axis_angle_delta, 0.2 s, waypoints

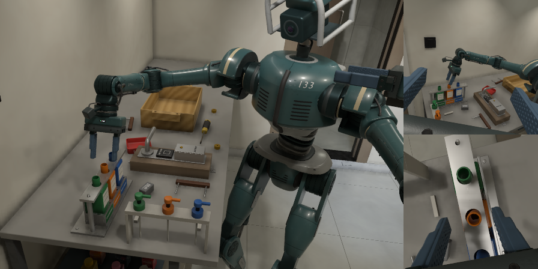R 546 -362 191, 31 18 -94, 50 -87 0, 54. L 398 226 554, 5 -100 -7, -99 -4 -14, 110. Base. Camera 1091 368 748, -72 -50 -47, -59 80 6

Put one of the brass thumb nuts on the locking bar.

right position: 0.0 0.0 0.9; rotation: 0.22 0.91 -0.34 0.1
left position: 0.0 0.0 0.0
base: 0.0 0.0 0.0
